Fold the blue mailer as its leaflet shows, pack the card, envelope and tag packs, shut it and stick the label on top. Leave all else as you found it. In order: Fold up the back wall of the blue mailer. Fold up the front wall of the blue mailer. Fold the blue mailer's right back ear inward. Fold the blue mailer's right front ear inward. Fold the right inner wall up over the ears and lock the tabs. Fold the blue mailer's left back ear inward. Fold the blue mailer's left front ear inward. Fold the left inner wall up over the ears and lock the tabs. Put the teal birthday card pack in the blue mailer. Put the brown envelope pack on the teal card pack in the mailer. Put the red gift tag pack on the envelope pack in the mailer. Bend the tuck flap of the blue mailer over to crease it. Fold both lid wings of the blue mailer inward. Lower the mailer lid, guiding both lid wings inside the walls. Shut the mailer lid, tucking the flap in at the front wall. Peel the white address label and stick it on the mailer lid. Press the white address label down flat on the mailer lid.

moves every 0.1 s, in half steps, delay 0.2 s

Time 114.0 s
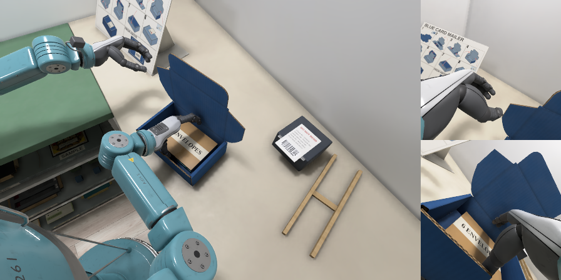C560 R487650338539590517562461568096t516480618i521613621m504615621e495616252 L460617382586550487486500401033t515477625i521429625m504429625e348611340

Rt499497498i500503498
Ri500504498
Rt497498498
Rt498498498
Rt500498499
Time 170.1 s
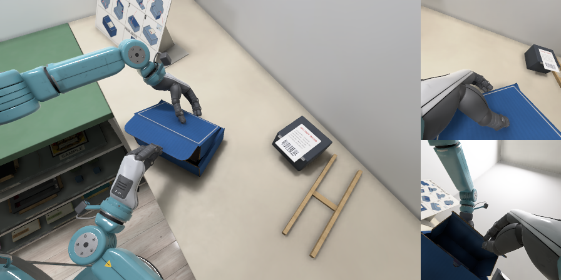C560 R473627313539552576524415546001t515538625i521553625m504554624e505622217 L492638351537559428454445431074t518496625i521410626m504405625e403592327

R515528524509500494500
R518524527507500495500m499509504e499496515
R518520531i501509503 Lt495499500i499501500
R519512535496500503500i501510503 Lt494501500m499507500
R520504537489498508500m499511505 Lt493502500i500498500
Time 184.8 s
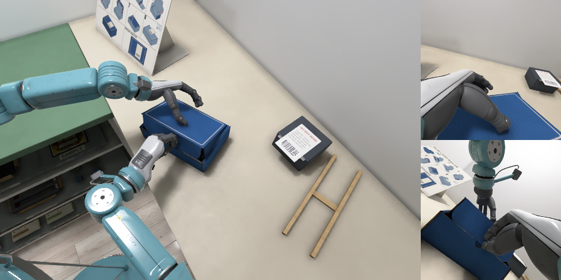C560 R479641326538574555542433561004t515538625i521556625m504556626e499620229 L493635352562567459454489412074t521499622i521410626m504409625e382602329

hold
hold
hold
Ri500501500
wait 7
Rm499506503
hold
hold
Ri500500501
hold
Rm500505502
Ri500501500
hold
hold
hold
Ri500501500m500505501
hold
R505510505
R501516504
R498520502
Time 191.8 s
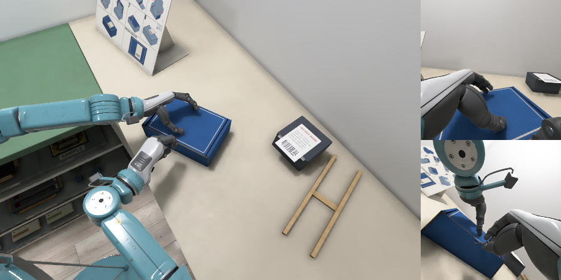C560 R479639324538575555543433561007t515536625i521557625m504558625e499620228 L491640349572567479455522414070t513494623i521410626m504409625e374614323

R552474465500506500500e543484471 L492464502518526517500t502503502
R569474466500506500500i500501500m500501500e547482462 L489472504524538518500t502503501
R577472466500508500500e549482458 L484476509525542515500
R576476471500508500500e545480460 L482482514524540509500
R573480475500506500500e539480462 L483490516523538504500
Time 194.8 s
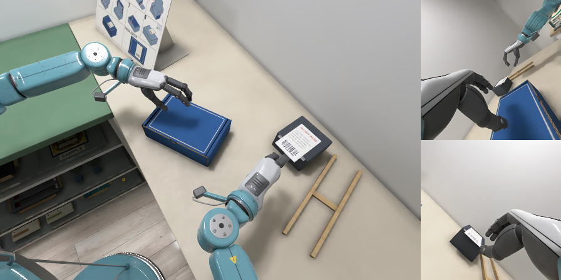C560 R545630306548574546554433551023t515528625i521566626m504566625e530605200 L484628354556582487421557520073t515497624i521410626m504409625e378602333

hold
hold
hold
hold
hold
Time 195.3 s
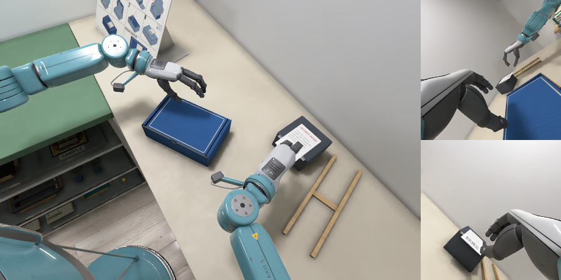C560 R553630313548575546554433551023t515528625i521566626m504566625e537605207 L491628361556582486420557520073t515497624i521410626m504409625e385601340

hold
hold
hold
R502522510508506490500
R504544520516510480500
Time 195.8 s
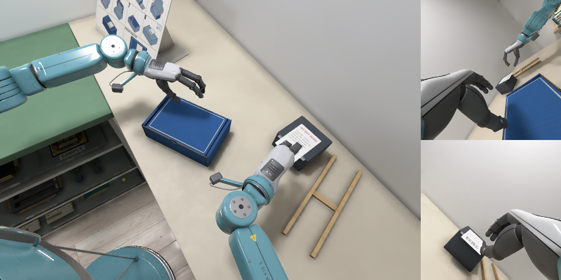C560 R553630313548575546554433551023t515528625i521566626m504566625e537605207 L492629361556582486420557520073t515497624i521410626m504409625e385602340

R503558524518512478500
R505554525518512478500
R511540526513508483500
R522522526508504490500
R529508525
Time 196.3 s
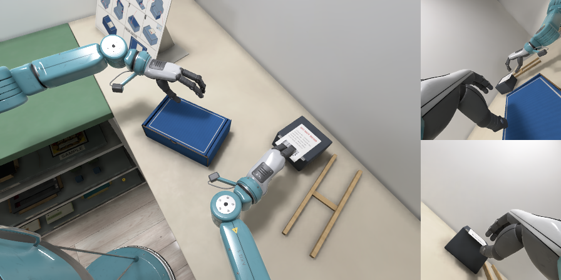C560 R555641318563559550546419537023t515528625i521566626m504566625e527616216 L492629361556582486420557520073t515497624i521410626m504409625e385602340

R527502523e499490525
R517500515e504490518
hold
hold
hold
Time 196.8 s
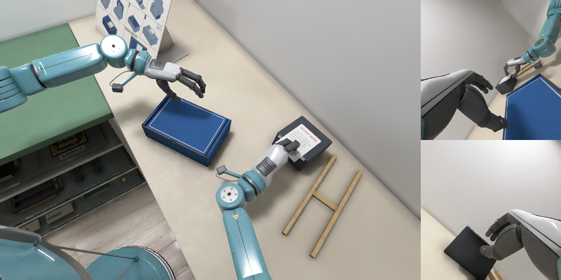C560 R561643324565556551544417534023t515528625i521566626m504566625e526615221 L492629361556582486420557520073t515497624i521410626m504409625e385602340

hold
Rt500504500i500497500m500497500
Rt500506500i500494500m500495500
Rt500506500m500495500
Rt500506500i500494500m500495500
Rt500505500i500494500m500495500
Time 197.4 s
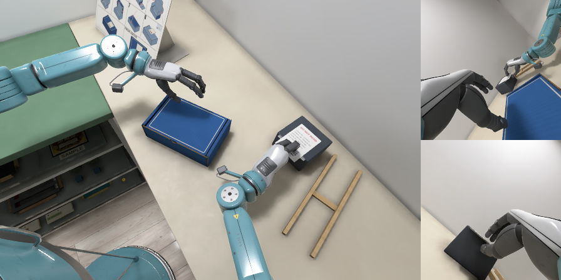C560 R561643324565556551544417535013t515533625i521561626m504561625e526615221 L492629361556582486420557520073t515497624i521410626m504409625e385602340

Rt500505500i500494500m500495500
Rt500506500i500493500m500495500
Rt500506500i500499500m500495500
Rt500504498i500496498m500499499
Rt501509497i500494497m500498498
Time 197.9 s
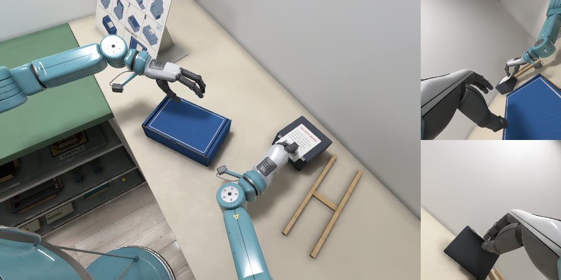C560 R561643324565556551544417534003t515538626i521555627m504556626e527615221 L492629361556582486420557520073t515497624i521410626m504409625e385602340

Rt501510496i500495497
Rt501509497
Ri499495497
Ri499493497
hold
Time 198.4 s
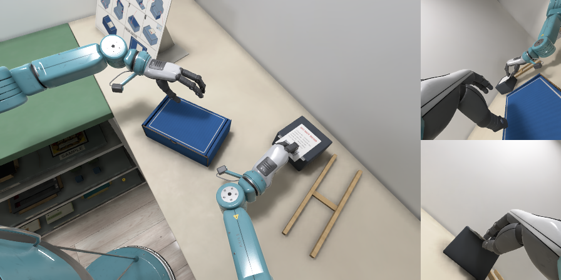C560 R561642324565556551544417534000t515540624i522555626m504556625e527615221 L492629361556582486420557520073t515497624i521410626m504409625e385602340

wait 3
R502488502
R502474502
R505466503
R503464504
R503464504
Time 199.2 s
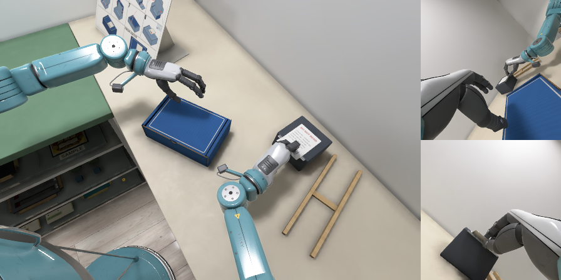C560 R561639324565556551544417535000t516542624i521554626m504555625e528613220 L492629361556582486420557520073t515497624i521410626m504409625e385602340

R502464502
R502464502
R500464500
R495464497
R493466495e511486496
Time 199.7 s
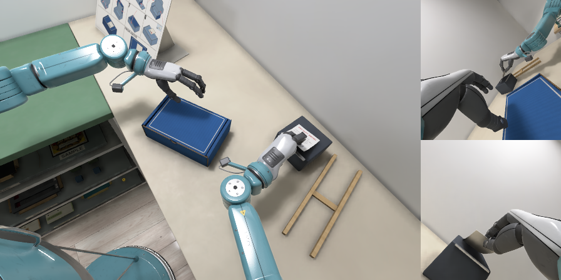C560 R562630324565556551544417535000t515542624i521553625m504555625e530611219 L492629361556582486420557520073t515497624i521410626m504409625e385602340

R493466493e511484496
R487468495e509488496
R462474504503496504500t500504499m500498499
R433482513505492507500
R407488523505484503500
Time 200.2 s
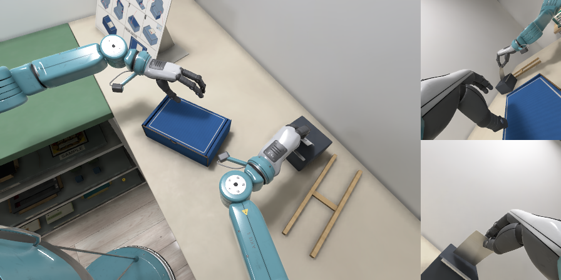C560 R559621323565556551544417534000t515542624i521553625m504555625e533608218 L492629361556582486420557520073t515497624i521410626m504409625e385602340

R392494530504478497500e482514522
R384498533503476493500e479512527
R383500536502474491500e476512531
R381504536500472492500e472512532
R381504536499474494500e469512537
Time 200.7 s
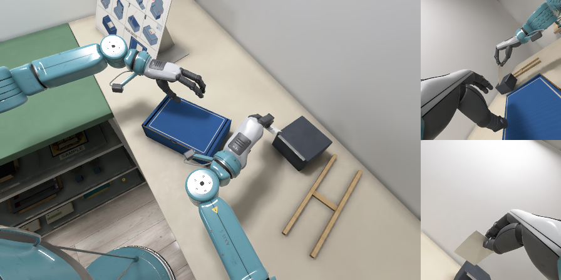C560 R532618331555554564538416539000t515542624i521553625m504555625e527612224 L492629361556582486420557520073t515497624i521410626m504409625e385601340

R383504538497476496500e465510542
R389504536496478499500e464508542
R402502532495482503500e465506540
R420500526495486507500e468504535
R452500516497492505500
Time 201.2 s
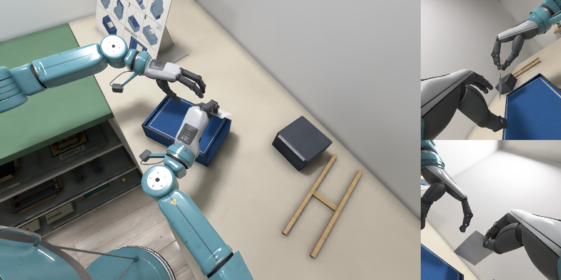C560 R501619340542553573525416547000t515542624i521553625m504555625e518614235 L492629361556582486420557520073t515497624i521410626m504409625e385602340

hold
hold
hold
R500516500
R498530498
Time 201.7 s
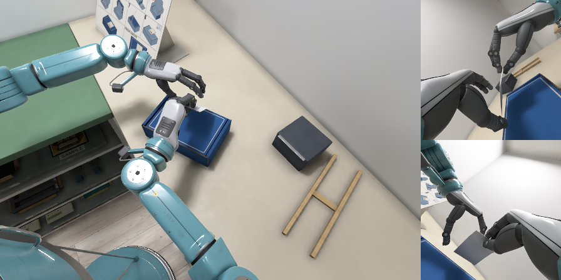C560 R493619343537556574525417550000t515542624i521553625m504555625e515615238 L492629361556582486420557520073t515497624i521410626m504409625e385602340

R498536498500502500500
R497534496
R495534493
R493532487
R493532485
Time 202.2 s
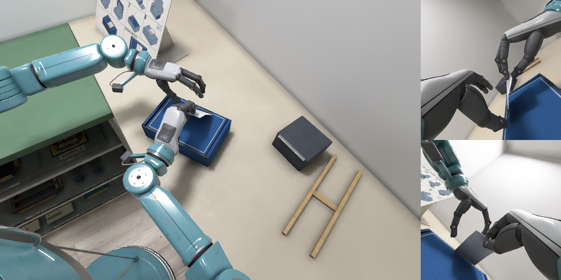C560 R492627342538556574525417550000t515542624i521553625m504555625e512618236 L492629361556582486420557520073t515497624i521410626m504409625e385602340

R493532487e495508493
R492532489e495506495
R494532489 L505500497
R494534489 L531504484
R496532491 L561508469
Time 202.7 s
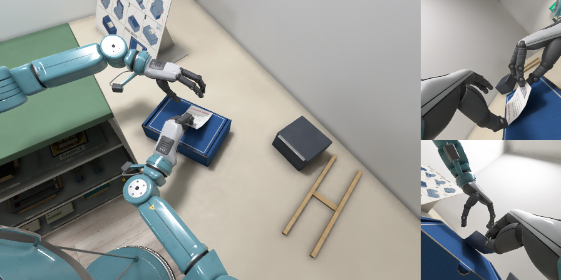C560 R490635339538556574525417550000t515542624i521553625m504555625e511621233 L492629361556582486420557520073t515497624i521410626m504409625e386602340

R499520494 L571512465
R500506498 L563516469500502500500
L537524480
L515528493
L502530500
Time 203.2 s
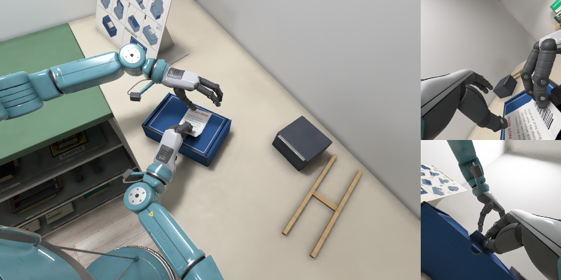C560 R489641337538556574525417550000t515542624i521553625m504555625e510623232 L505631354555582486420557520073t515497624i521410626m504409625e397603337

L500528498
L500520500
Lt500503500
Lt499506500
Lt499507500
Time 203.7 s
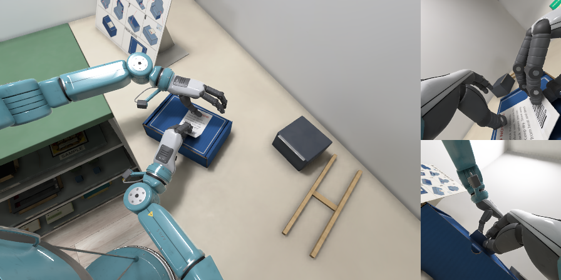C560 R489641337538556574525417550000t515541624i521553625m504554624e510623232 L507636353555582486421557520068t516492624i521410626m504409625e400605335

Rt501503499i500497499 Lt498508500
Rt500501500i500499500 Lt498509500
Rt500499500i500501500m500501500 Lt498510500
Rt500499500i500501500m500502500 Lt497511499
Rt500498500i500502500m500503500 Lt497512499
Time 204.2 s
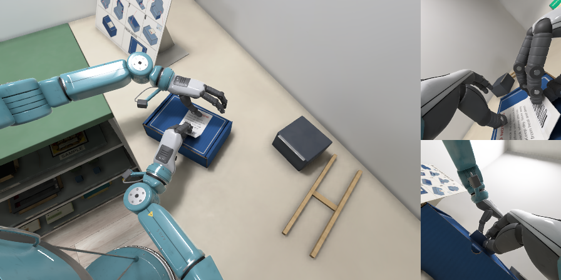C560 R489641337538556574525417550000t515541624i521553625m504554624e510623232 L507636354555582486420557520068t516492625i521410626m504409625e400605335

Rt500497500i500503500m500503500 Lt497512498
Rt501493500i500506500m500506500 Lt497513498
Rt501492500i500507500m500505501 Lt497513498
Rt501492500 Lt497514498
Rt501494500
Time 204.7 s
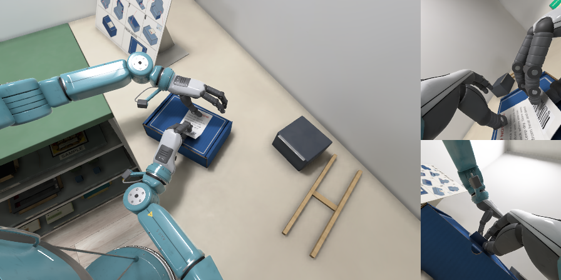C560 R489641337538556574525417550009t514535624i521558625m504560624e510623232 L507636353555582486420557520069t516494625i521410626m504409625e400605335

Rt501495500 Lt496515498
Rt501495500
R498504498 Lt496515498
R491504484500502500500
R481502467t501496501
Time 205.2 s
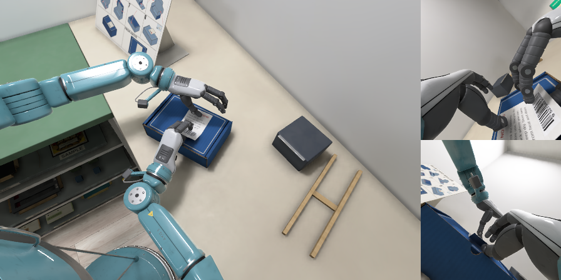C560 R489640338538556574525417550016t515531623i521562625m504562625e510623232 L507636353555582485420557520071t516495624i521410626m504409625e400605335

R476500460496502503500t500496501
R478492464493504505500e504506487 Lt490512497
R491472485480506512500e507492507 Lt489511497
R504454509467504519500e509478525 Lt488510497
R517458535467504517500t499502500e508470539 Lt492510498
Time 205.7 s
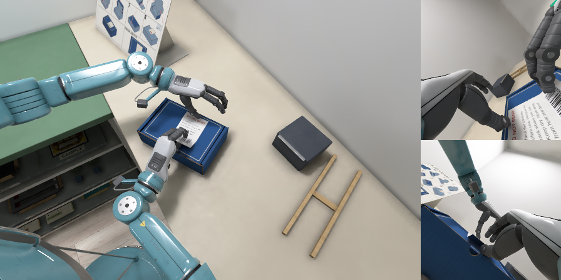C560 R486638330538562569530421554019t516528624i521562625m504562625e510624230 L507636353555582486420557520073t516497624i521410626m504409625e400605335

R529476553476502513500t499504500e503468544 Lt496509498
R538496568487502507500e498472541 Lt498508498
R543510573t500502500e493476536 Lt499508498
R540520567e490482531 Lt499509499
R533524555 L500516500500500498500t500510499
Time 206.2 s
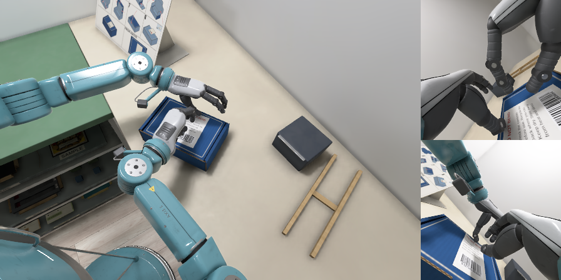C560 R492633342533577555538436566016t515531624i521562625m504562625e511618238 L507636353555582486420557520072t512496622i521410626m504409625e400605335

R520532531
R508534511 Lt501511499
R494526491
R487516478 Lt501511499
R484512471 L498516498t502512499
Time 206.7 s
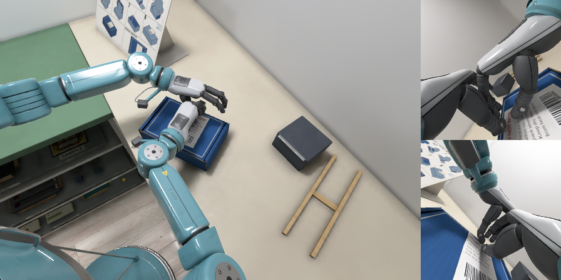C560 R497640351533576555538436566015t515532624i521562625m504562625e508616243 L507636354555582486420557520072t513497622i521410626m504409625e400605335

R482508469t500496501
R481506467e507510482 Lt503512498
R481506467t499493502e507508482 Lt503513498
R483506467t499493502e504510481 Lt503513498
R484508469t499492502e502512481 L500514498t503513499
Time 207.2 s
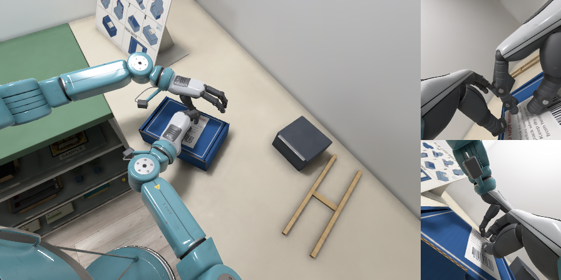C560 R492641343533576556538435566012t516536623i521562625m504562625e508619239 L507636354555582486420557520073t513497622i521410626m504409625e400605335

R488510482t499491502 L505512505500502500500
R496512493 L510510508500504500500t503512499
R500512498t499490502 L501510496
Rt499488502 L487512478t498510498e472512504
Rt499487502 L479514465e456516505
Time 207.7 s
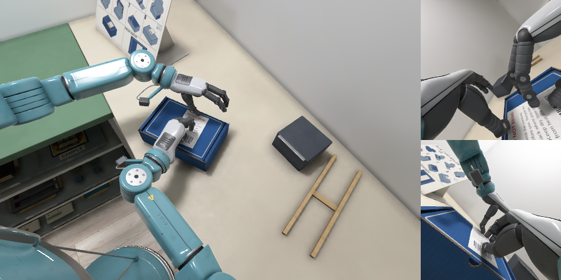C560 R490641338533576556538435566011t515536624i521562625m504562625e509621236 L508635354555582485421557522078t517502622i521410626m504409625e402604335

Rt499486502 L479514465t501510498e460516502
Rt500486502 L485514476e475512499
Rt500485502 Lt504507499
Lt504510499
Rt499485503 Lt506507499
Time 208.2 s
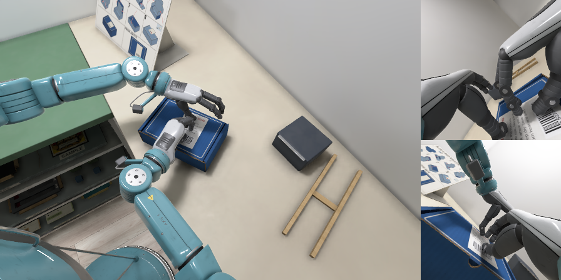C560 R489641338533576556538435566013t515534623i521562625m504562625e509621236 L505635348555582486421557522079t512504621i521410626m504409625e395605336

Lt506510499
Rt499484503 Lt507507499
Lt506510499
Lt507507499
Rt499483503 Lt507509499
Lt508507499
Lt507509499
Rt500483503 Lt507507499
hold
Rt500482502 Lt507509498
Lt506508498
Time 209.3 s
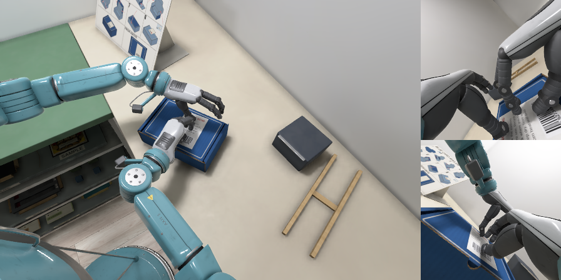C560 R489640338533576556538435565015t515533624i521562625m504562625e509621236 L505635348555582486421557522080t515504621i521410626m504409625e395605336

Lt506509498
Lt506506499
Lt505509499
Rt500482502 Lt505506499
Lt504509499
Lt504506499
Lt503508499
Rt499482503 L500516498498500498500t503505499
Lt502508499
Lt502505499
Lt501508499
Lt501505499
